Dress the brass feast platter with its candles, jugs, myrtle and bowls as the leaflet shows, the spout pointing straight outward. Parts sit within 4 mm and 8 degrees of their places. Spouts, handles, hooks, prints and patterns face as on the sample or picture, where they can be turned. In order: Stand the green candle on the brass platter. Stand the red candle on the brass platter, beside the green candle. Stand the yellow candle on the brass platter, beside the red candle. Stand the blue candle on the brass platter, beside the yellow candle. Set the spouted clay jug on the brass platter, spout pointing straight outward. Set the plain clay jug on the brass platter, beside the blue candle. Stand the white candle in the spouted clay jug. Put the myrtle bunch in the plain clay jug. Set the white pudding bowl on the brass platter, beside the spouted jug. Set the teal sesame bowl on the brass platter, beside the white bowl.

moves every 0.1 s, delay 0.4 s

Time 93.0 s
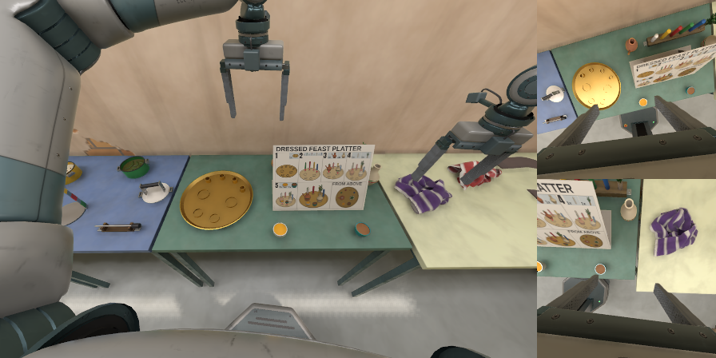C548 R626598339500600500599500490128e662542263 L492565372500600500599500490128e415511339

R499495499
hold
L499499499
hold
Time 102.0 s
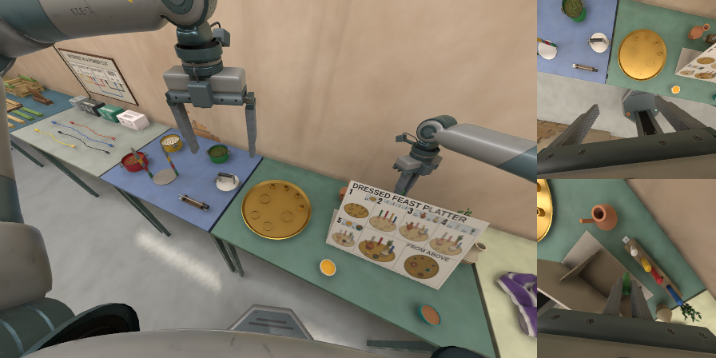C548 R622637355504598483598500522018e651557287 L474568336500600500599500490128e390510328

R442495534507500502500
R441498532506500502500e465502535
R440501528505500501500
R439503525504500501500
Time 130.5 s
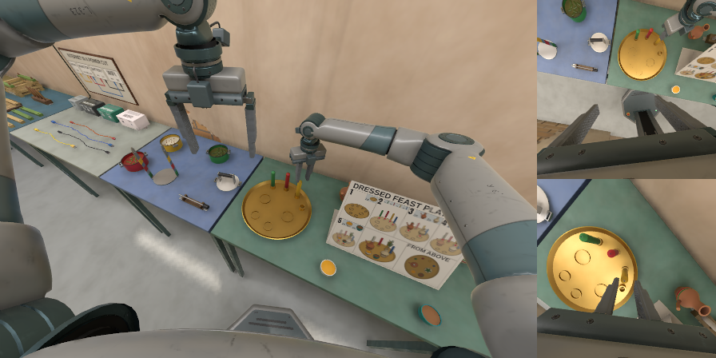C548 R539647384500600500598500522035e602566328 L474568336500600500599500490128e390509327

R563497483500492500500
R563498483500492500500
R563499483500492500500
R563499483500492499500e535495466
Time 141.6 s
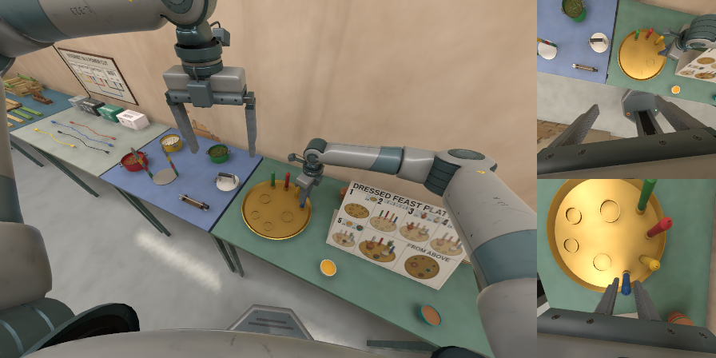C548 R540661368500600500565500576035e610573323 L474568336500600500599500490128e390509327

R506464500
R513472501
R528483505
R543492509499500500500
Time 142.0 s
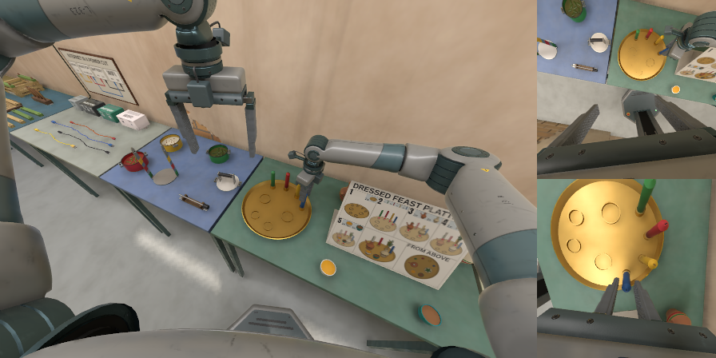C548 R540657368500600500565500576035e610571323 L474568336500600500599500490128e390509327

R554498513
R559500515500500500526e526497483
R561502516e525495483
R560502516
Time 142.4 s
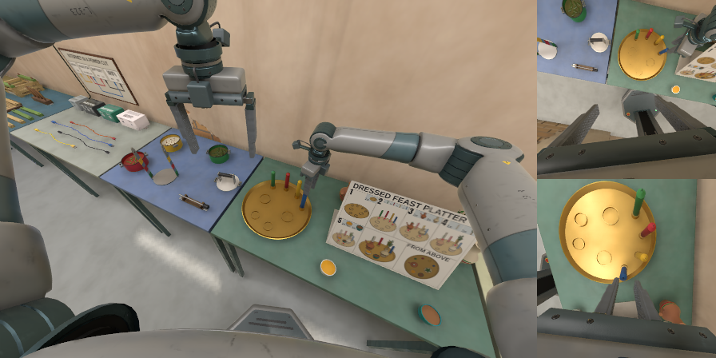C548 R545646369500600500565499576035e615565322 L474568336500600500599500490128e390509328

R560503516
R559503516
R557505515
R552505513
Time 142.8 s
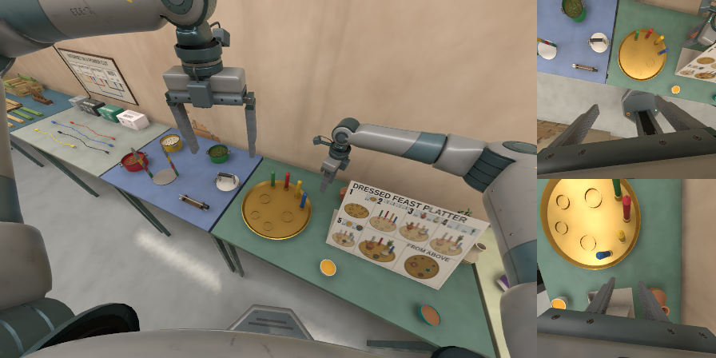C548 R564646374500600500565500576061e624563315 L474568336500600500599500490128e390509328

R537508509
R522510505
R509508501
hold
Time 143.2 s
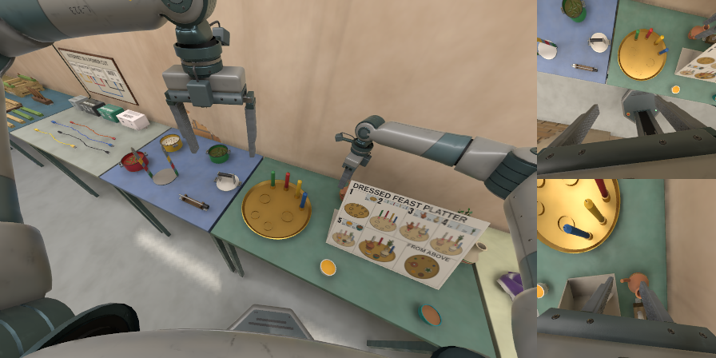C548 R586648380500600500565500576061e631563310 L474567336500600500599500490128e390509328

hold
hold
hold
hold
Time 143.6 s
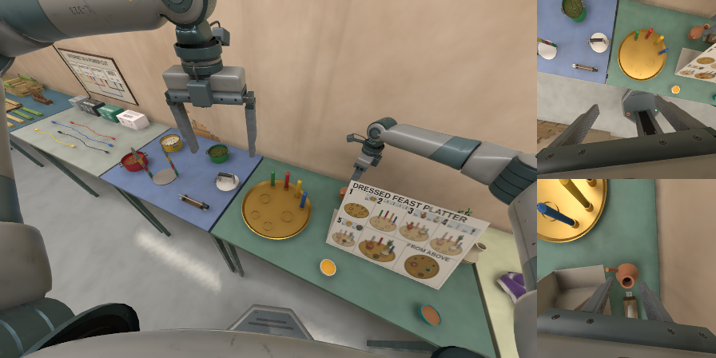C548 R596651383500600500565500576061e633565308 L474567336500600500599500490128e390509328

R499503499
R499509499
R499517499e493507505
R500522500
R500521499
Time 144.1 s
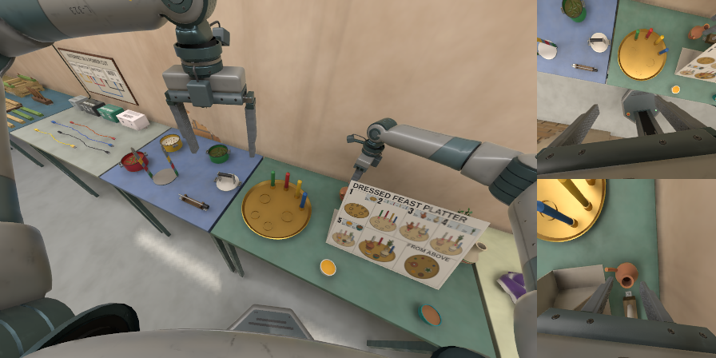C548 R596651383500600500565500576061e633565308 L474567336500600500599500490128e390509328

R500517499
hold
R499503499
hold
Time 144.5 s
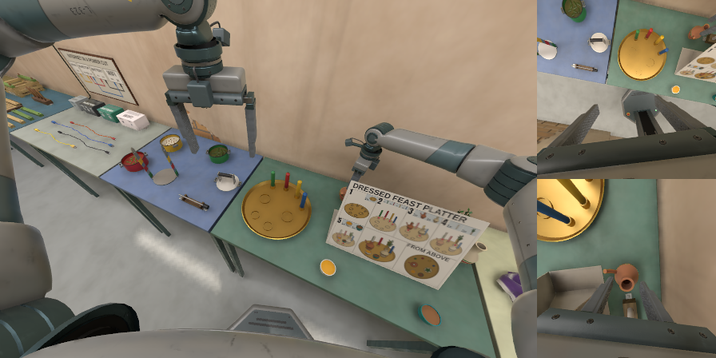C548 R596657383500600500565500576061e632567309 L474568336500600500599500490128e390509328

R499499499500501500460
R500499499500501500460
R500499499500500500460
R500499499500500500490
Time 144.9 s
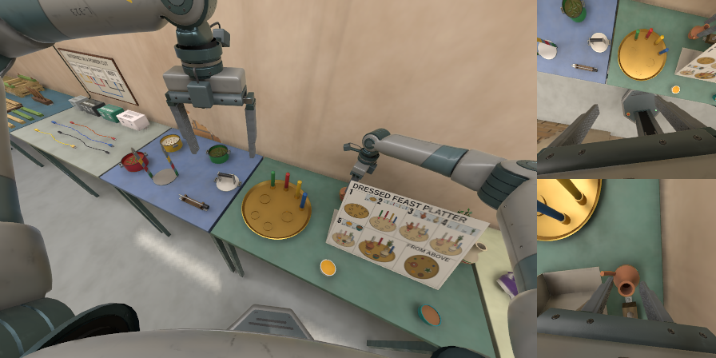C548 R596661383500600500565500576061e631569309 L474568336500600500599500490128e390510328

R500499499500500500490
R499499499500500500490
hold
hold
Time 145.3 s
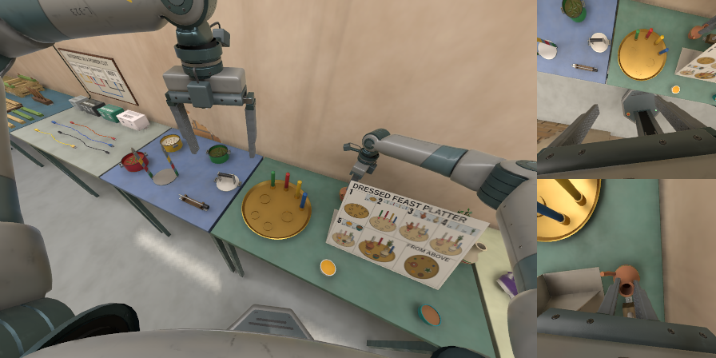C548 R596662383500600500565500576029e631570309 L474568336500600500599500490128e390510328

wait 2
R500491499
R499483499
R496470499500501500500
R490462498500503500500
R475459498501509500500
R459461497500515501500e488483514
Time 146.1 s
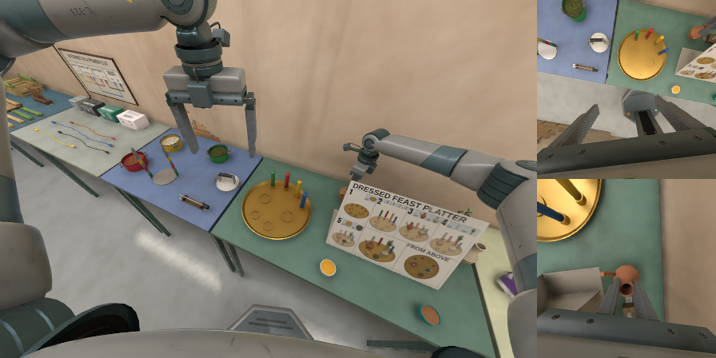C548 R596661383500600500565500576029e631569309 L474568336500600500599500490128e390510328

R446464496500519501500e482484518
R441466496500521500500e477485521
R439466495500521500500e474487522
R440466495500521500500e472486522
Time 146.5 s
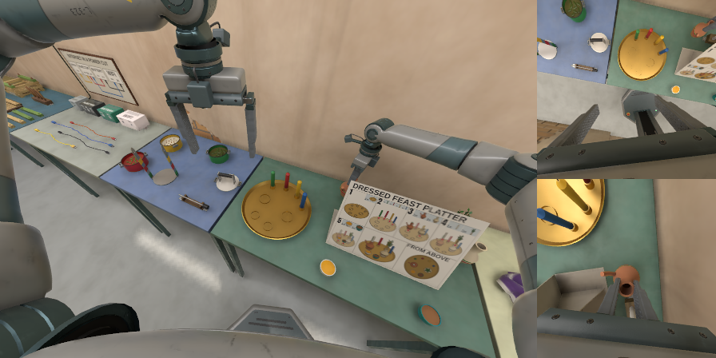C548 R593650383500600500568500573029e632564309 L474568336500600500599500490128e390509328

R440466495500522501500e470487522
R440468495500522501500e465487524
R440472496500522500500e464489522
R440477496500522500500e461491522
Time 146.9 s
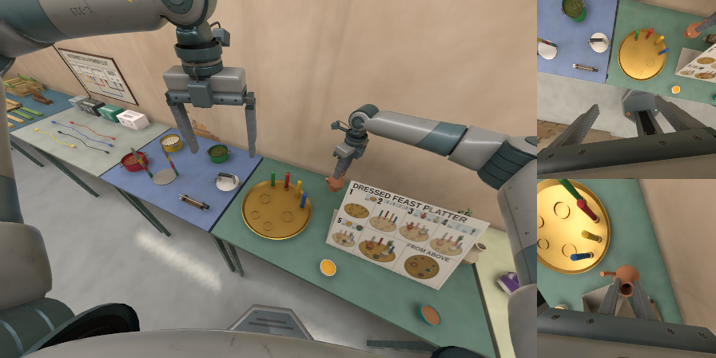C548 R573638382500600500584500554029e625558315 L474568336500600500599500490128e390509327

R440486497500523500500e457497522
R440495497500523501500e455502521
R442505498500523501500e454507519
R443514499500523501500e453510517
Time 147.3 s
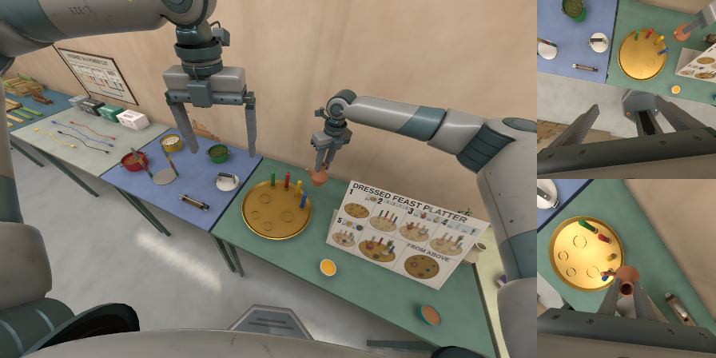C548 R552627381500600500596500529029e614553323 L474568336500600500599500490128e390509327

R444524500500523500500e450517515
R445531501500522500500e448521513
R448537502500521500500e448524510
R452543502501520500500
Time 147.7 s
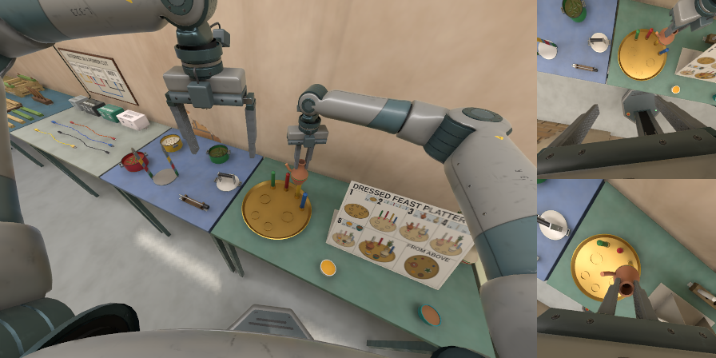C548 R530625380500600500600500501029e600553330 L474568336500600500599500490128e390510327

R459546502501517501500
R467548501501514501500
R479540500501509501500
R490529499501505500500
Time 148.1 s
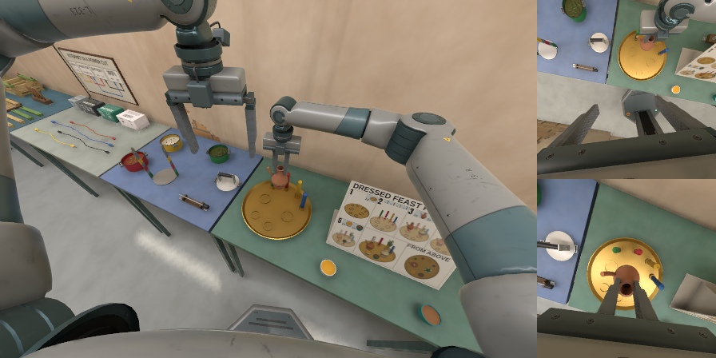C548 R511635381500600499597499474029e582559335 L474568336500600500599500490128e390509327

R497514500
R500505499
hold
hold
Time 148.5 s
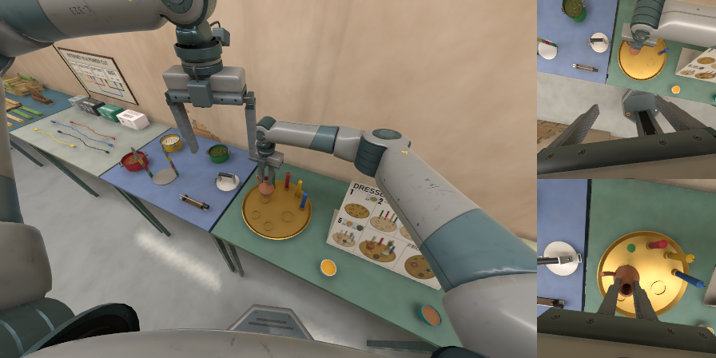C548 R498652382500600499590500456029e568570335 L474568335500600500599500490128e391509327

hold
hold
hold
R502498498
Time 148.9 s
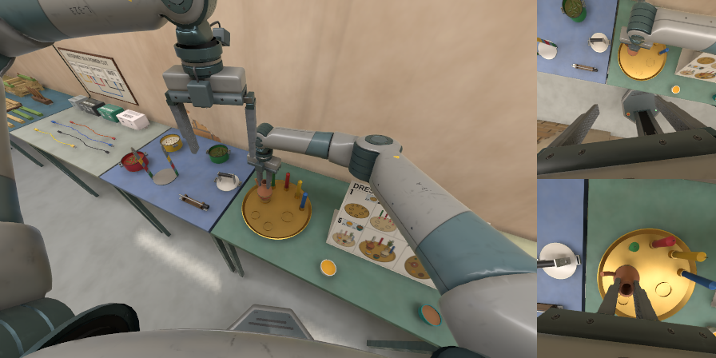C548 R496656382500600500589500455029e566572335 L474568335500600500599500490128e390509327

hold
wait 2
R501499499500501500500
R501500499500502500500
R501501499500502500500
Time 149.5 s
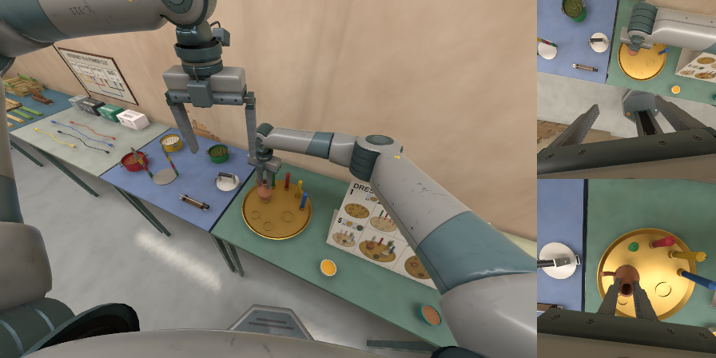C548 R497656382500600500589500455029e566572335 L474568336500600500599500490128e390509327

R501502498500502500500
R501504498
R501506498
R501508499
R501508499
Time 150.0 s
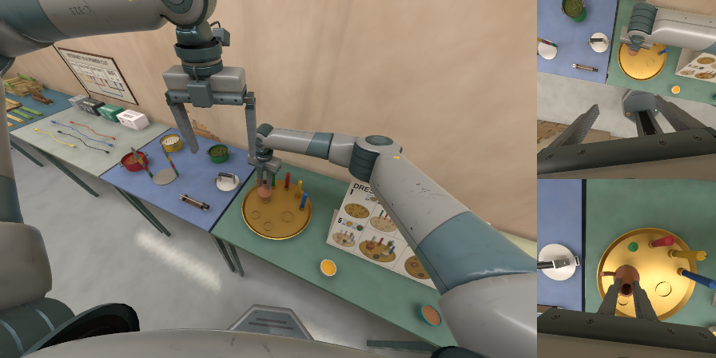C548 R497657382500600500588500453029e566573335 L474568336500600500599500490128e390509327

R501505499e497502499
Re497499500
R502500498500501500500
hold
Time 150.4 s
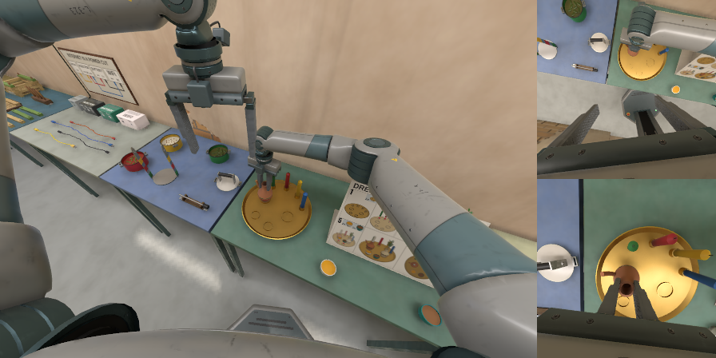C548 R497659382500600500588500452029e566574334 L474568336500600500599500490128e390509327

hold
R502500499499500500520
hold
hold
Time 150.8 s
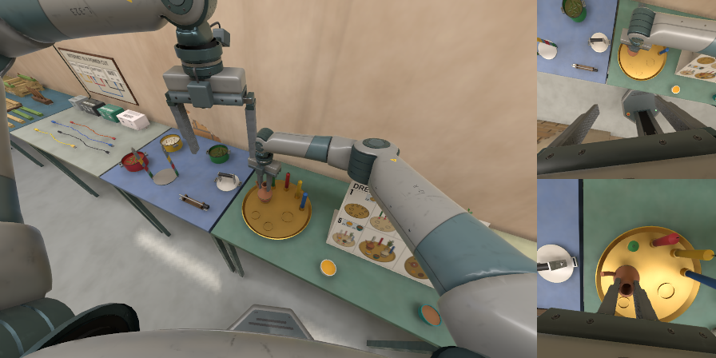C548 R497660382500600501588500452029e566575335 L474568336500600500599500490128e390509328

R500499498
R500497498
R500491498
R501483499
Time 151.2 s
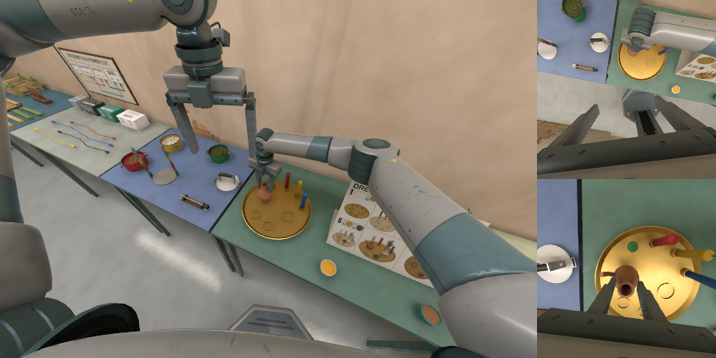C548 R497661382500600500588500452049e566575334 L474568336500600500599500490128e390509327

R502471499
R505461498
R516454494500501500500e521474503
R530454490500502500512e534473501
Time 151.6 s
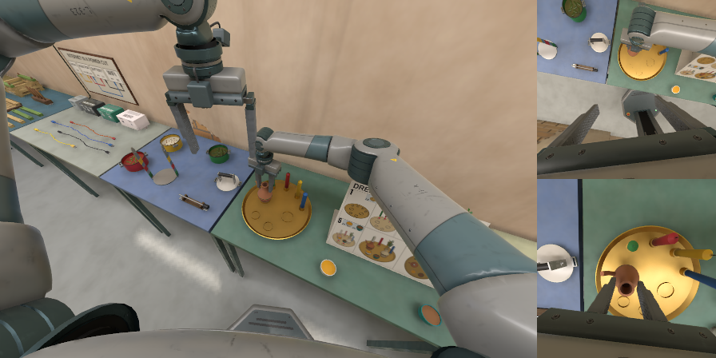C548 R497659382500600500588500452049e566574334 L474568336500600500599500490128e390509327

R544458486500502500500e547475497
R551463483500502500500e552480493
R556468482500502500500e555483489
R558470481499502500500e557482485
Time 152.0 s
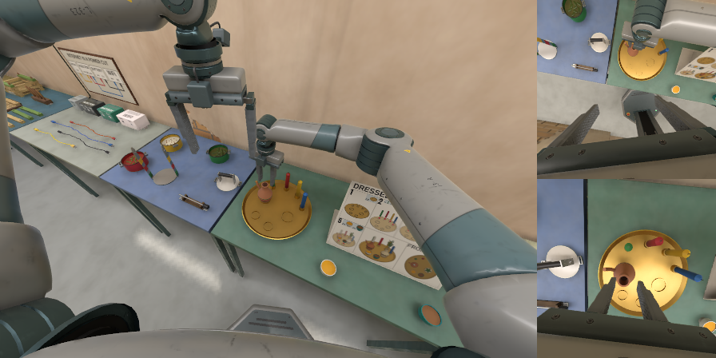C548 R500646381500600500587500452049e570568336 L474568336500600500599500490128e391509327

R559473480499503500500
R560474480
R560475479499502500500
R560475479499502500500
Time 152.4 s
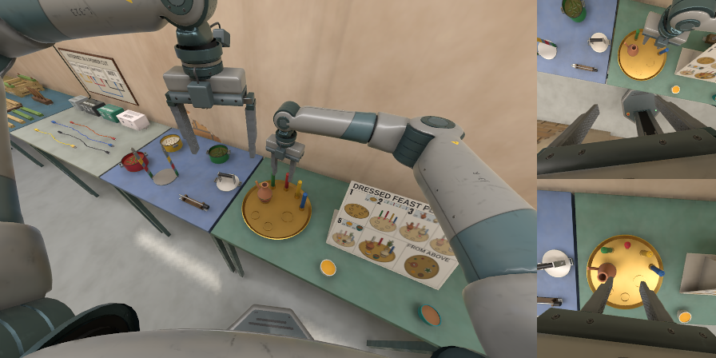C548 R517633376500600501586501449061e589559333 L474568336500600500599500490128e390510328

R560477478
R560478478499502500500e548488469
R560480479e546489466
R561481479499502499500e543489464
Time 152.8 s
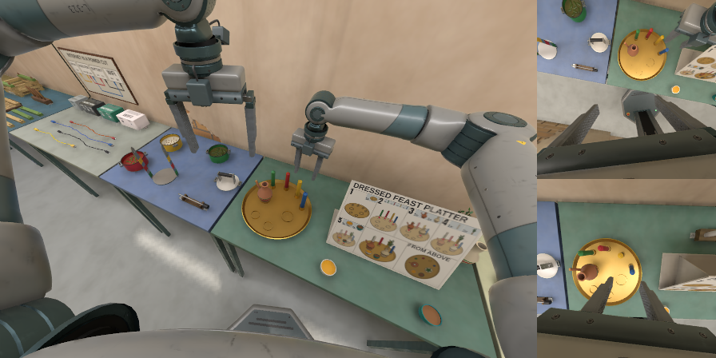C548 R538623369499600501585501447061e609553326 L474567336500600500599500490128e390509327

R562485479499502499500e541493462
R562487480e540493459
R563489482500502500500
R563491482500502499500
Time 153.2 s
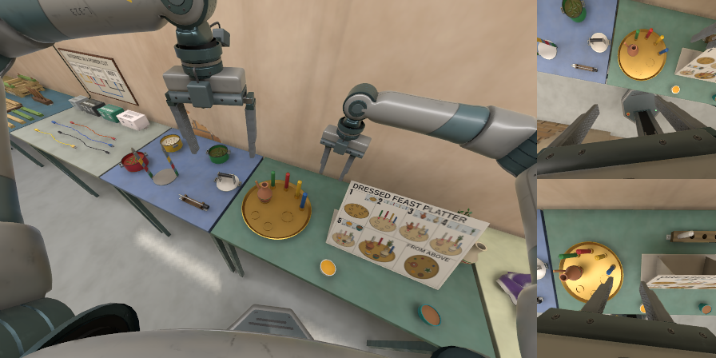C548 R560617362499600500584501445061e628550314 L474568336500600500599500490128e390510328

R564495483501503499500
R564498484501503498500
R564501485501503498500
R564503485501503498500e522501459
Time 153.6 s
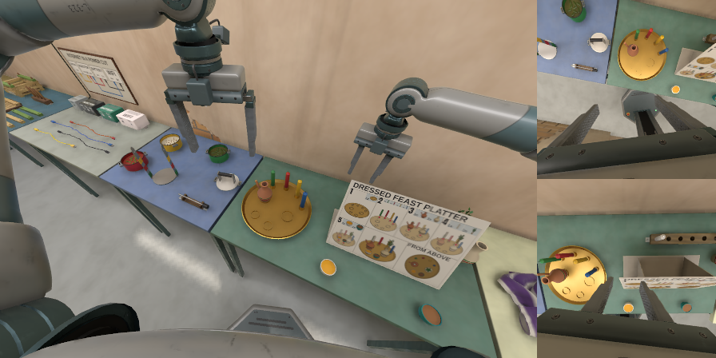C548 R582611355499600500582501443061e643546299 L474567336500600500599500490128e390509327

R564505486
R564507486502502499500
R564509485502502498500
R563510484
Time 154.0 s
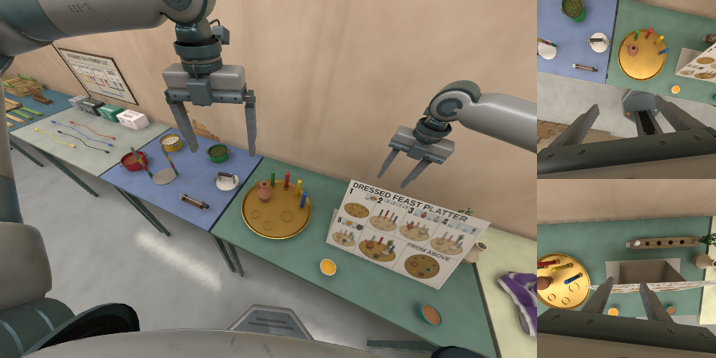C548 R605611350501600502580500440061e654547282 L474567336500600500599500490128e390509328

R562512484501501498500
R561514482
R560516480501500499500
R559517478501499499500
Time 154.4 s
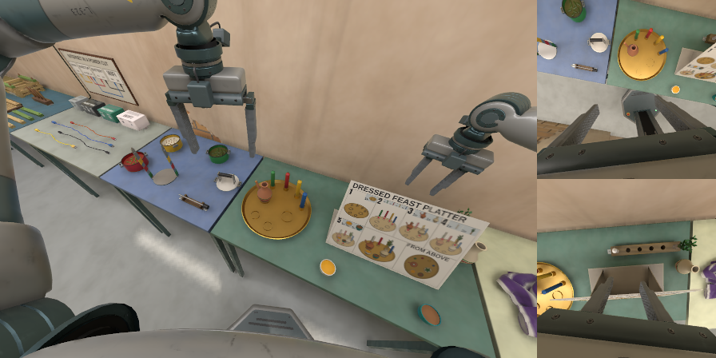C548 R629615345502600503579501438061e661549266 L474568336500600500599500490128e390510328

R557519475501497499500
R555520472500496499500
R551523468499494500500
R548526465498492500500
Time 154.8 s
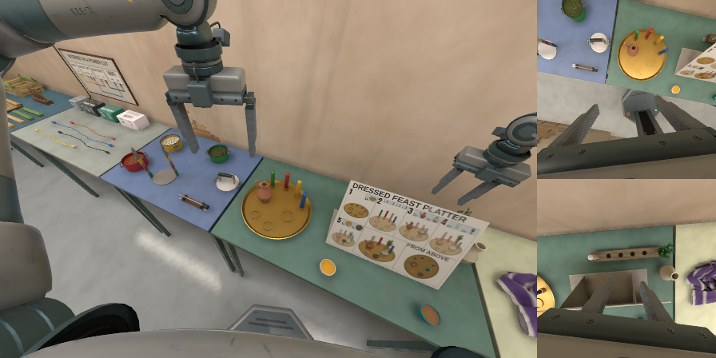C548 R651620339502600504579501438061e665551254 L474568336500600500599500490128e390510328

R543531463498491501500
R539535462498490501500
R531540465498490501500
R524542471498491500500
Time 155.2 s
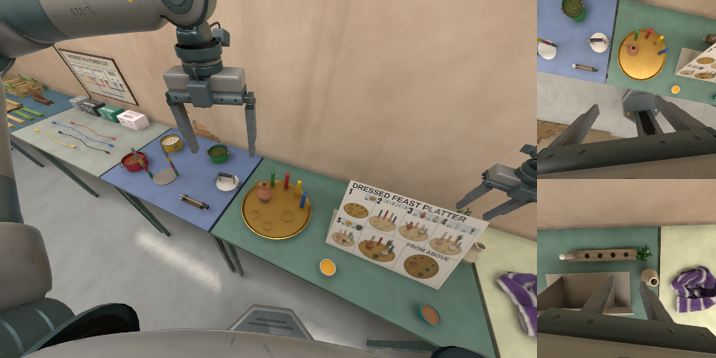C548 R670629329502600504582501443061e667552243 L474568336500600500599500490128e389510328

R514536480
R506526489499497500500
R501514496
hold
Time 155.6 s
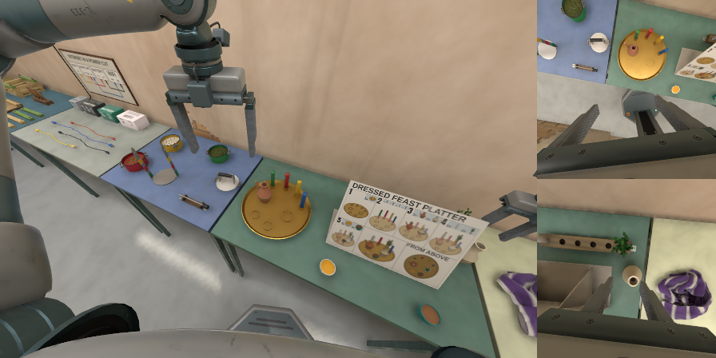C548 R684642317500600501588501453061e667553235 L474568336500600500599500490128e389510328

hold
hold
hold
hold
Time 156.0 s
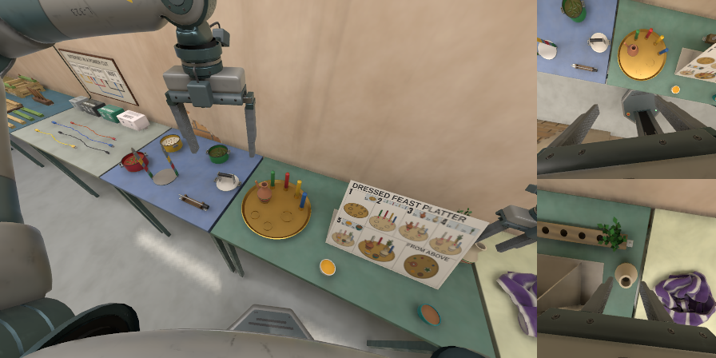C548 R687651313499600500590501457061e667555235 L474568336500600500599500490128e389510328

R498498499
R497498500
R497498500
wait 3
R499503499
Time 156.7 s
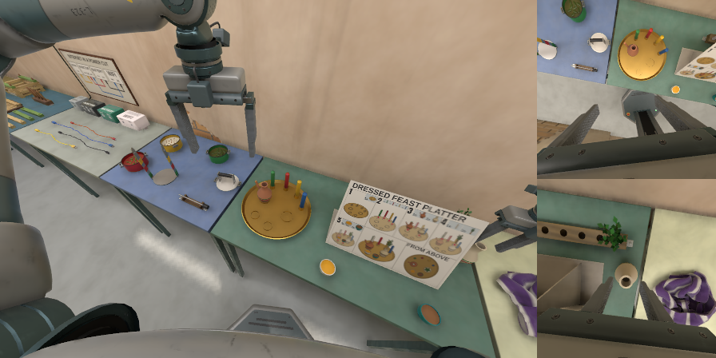C548 R687652313499600500590500457061e667555235 L474568336500600500599500490128e389510328

R499508499
R499517498
R499522499e500503511
R499521499
R499515500
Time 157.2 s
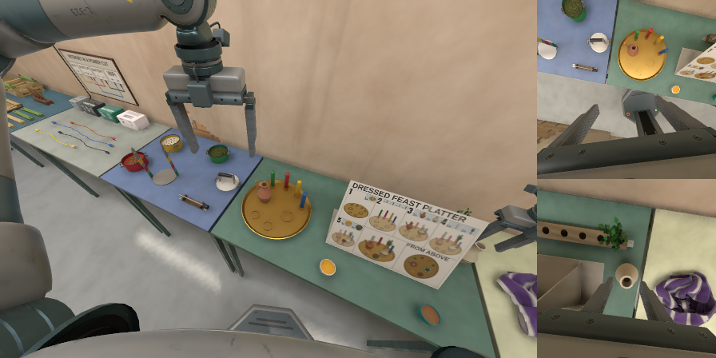C548 R686652313499600500590501457061e667555235 L474568336500600500599500490128e389510328

R499508499
hold
hold
R499498499500500499460
